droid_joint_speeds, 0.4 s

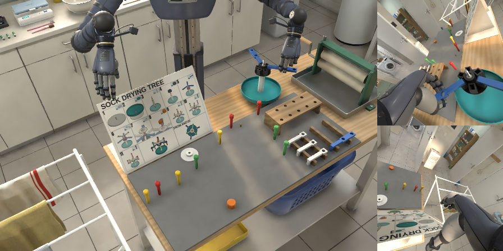R joints 40 38 -24 116 36 -100 35, 546 -240 1194, 0 0 -100, 100 0 0, 96, tips 15 -12 123, 21 106 124, 4 106 125, -13 107 122, -28 104 102. L joints -50 26 49 127 73 -67 -39, 245 433 1028, 1 -2 -100, -95 32 -1, 16, tips 14 -30 124, 23 -61 125, 6 -61 125, -10 -43 56, -22 -42 50. Torso joints 896. Base. Camera 1545 81 1984, -71 -5 -71, -1 100 -5

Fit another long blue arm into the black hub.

[0.00, 0.00, 0.00, 0.00, 0.00, 0.00, 0.00, 0.00, 0.000, 0.000, 0.000, 0.000, 0.000, 0.000, 0.000, 0.000, 0.000, 0.000, 0.000, 0.000, 0.000, 0.000, 0.000, 0.00, 0.00, 0.01, 0.00, 0.00, 0.00, 0.00, 0.81, -0.004, 0.052, 0.015, 0.003, -0.029, 0.008, 0.001, -0.026, 0.008, 0.000, 0.000, 0.000, 0.000, 0.000, 0.000, 0.000, 0.000, 0.000, 0.000]
